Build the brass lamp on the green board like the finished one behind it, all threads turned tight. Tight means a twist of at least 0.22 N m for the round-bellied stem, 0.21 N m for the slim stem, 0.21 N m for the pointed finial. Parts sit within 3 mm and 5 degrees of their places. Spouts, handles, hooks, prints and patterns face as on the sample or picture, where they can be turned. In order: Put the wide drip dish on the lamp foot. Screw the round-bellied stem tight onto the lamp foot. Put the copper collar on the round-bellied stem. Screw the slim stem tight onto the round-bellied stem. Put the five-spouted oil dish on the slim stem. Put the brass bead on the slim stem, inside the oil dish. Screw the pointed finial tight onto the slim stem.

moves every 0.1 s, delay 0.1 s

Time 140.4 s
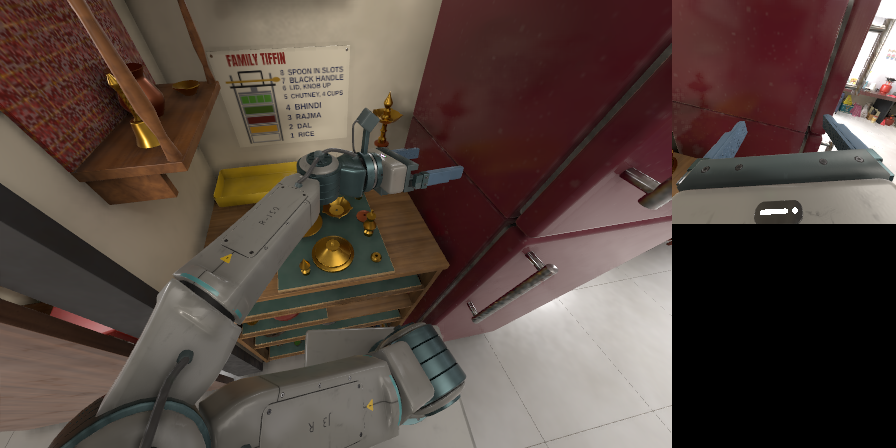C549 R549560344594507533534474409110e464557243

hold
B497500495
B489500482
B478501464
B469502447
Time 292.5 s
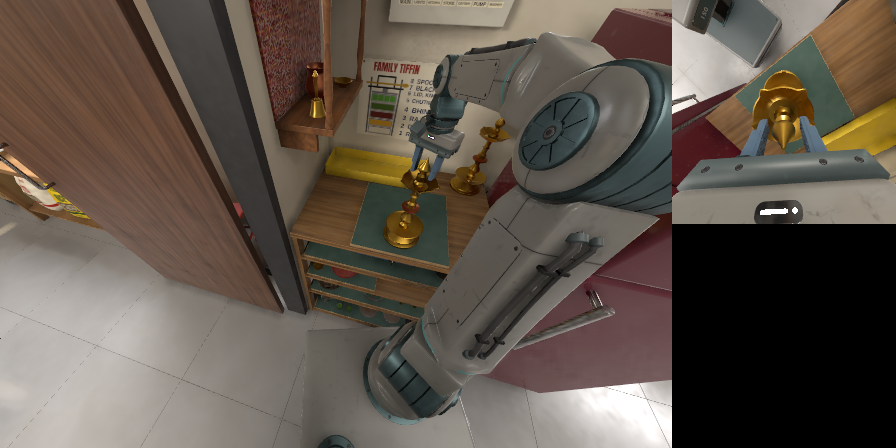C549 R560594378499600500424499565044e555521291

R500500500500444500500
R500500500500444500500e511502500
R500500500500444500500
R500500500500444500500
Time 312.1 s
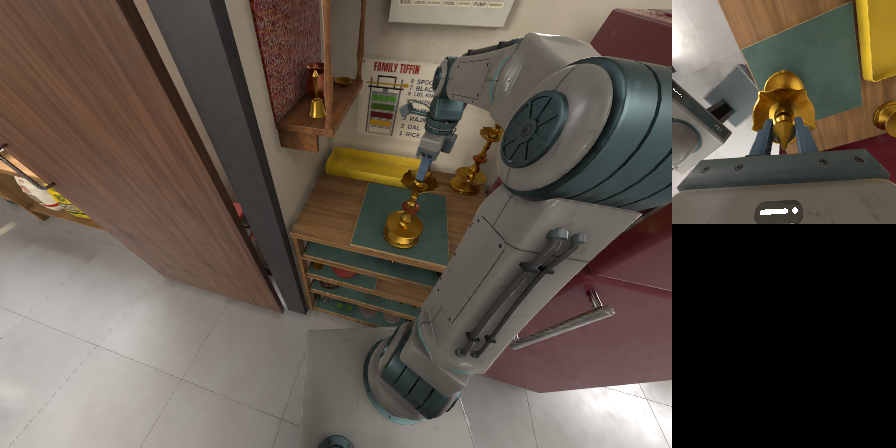C549 R560595378500600500560501580029e551520292

R500500500501553500500
R500500500500533500500
R500500500500512500500
hold
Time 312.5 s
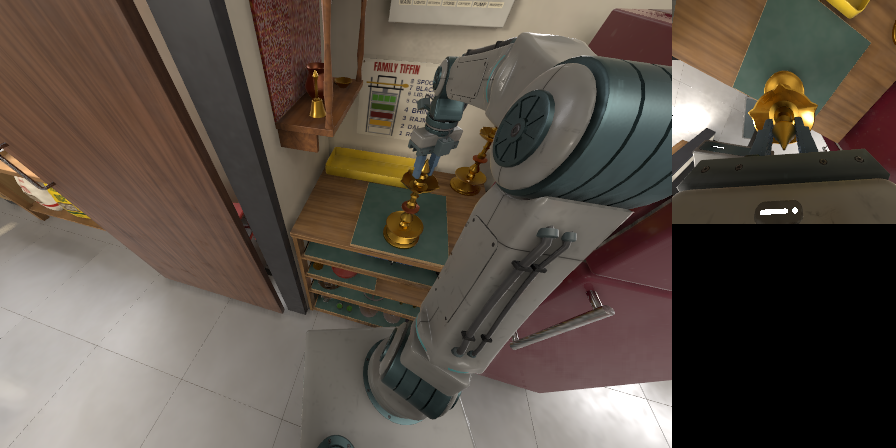C549 R560595378499600500595501532029e549520292

hold
R500500500500500500515
hold
hold
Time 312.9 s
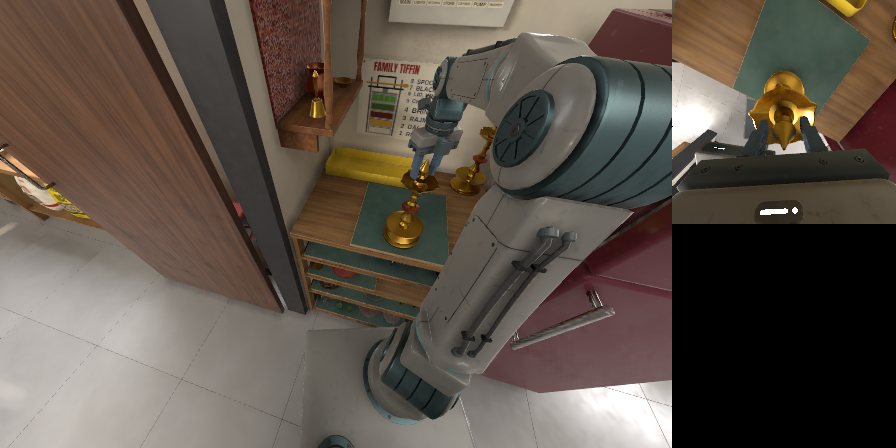C549 R560595378499600500595501531044e549520292

hold
R500500500500496500500
R500500500500480500500
R500500500500462500500e505501498
R500500500500453500500
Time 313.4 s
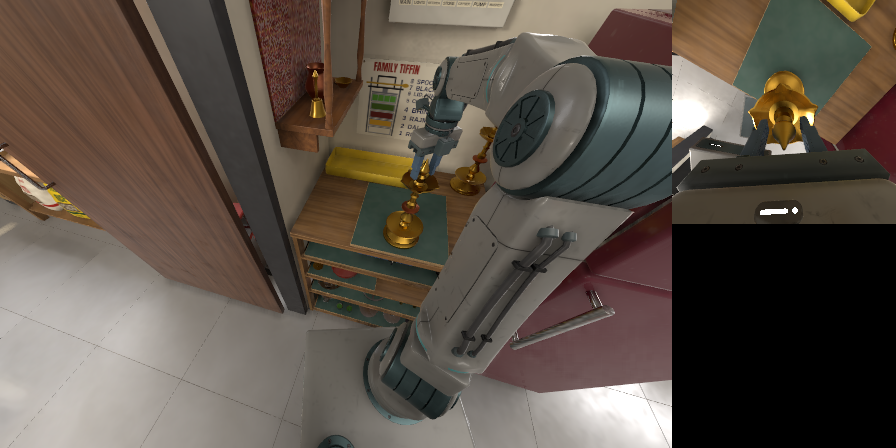C549 R560595378499600500590501543044e549520292

R501500499500452500500
R500500500500452500500
R500500500500452500500
R500500500500452500500
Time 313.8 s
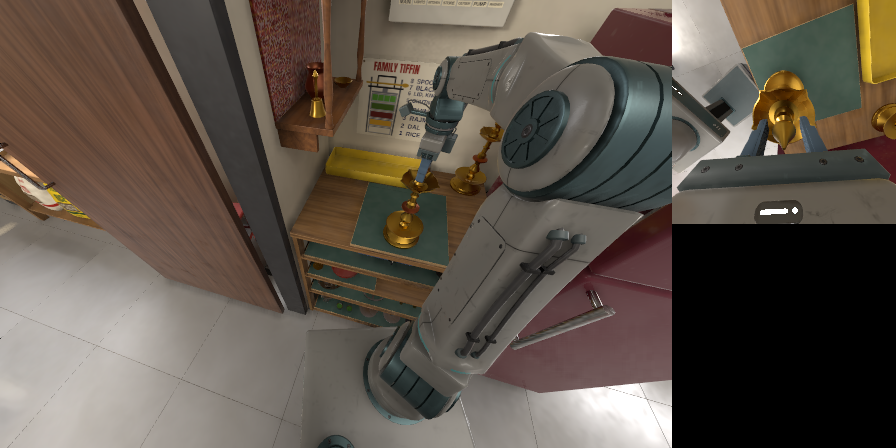C549 R560595378499600500541500591044e551520292

R500500500500452500500e507500499
R500500500500452500500
R501500500500452500500
R500500500500451500500
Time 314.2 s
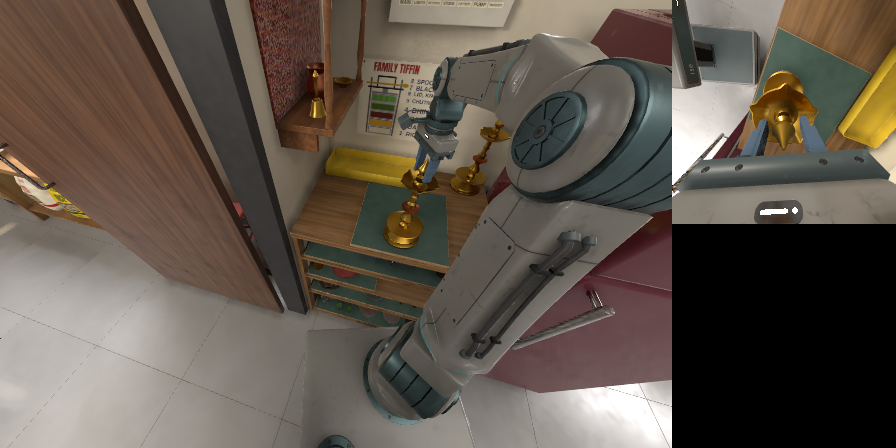C549 R560595378499600500471500596044e553521291

R500500499500455500500
R500500500500472500500
R500500500500490500500
hold
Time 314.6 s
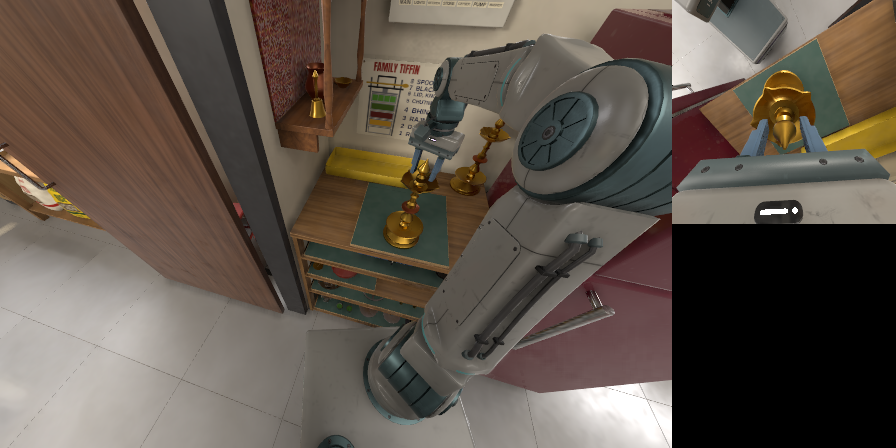C549 R560595378499600500422499562044e554521291

R500500500500500500477
hold
R500500500
hold
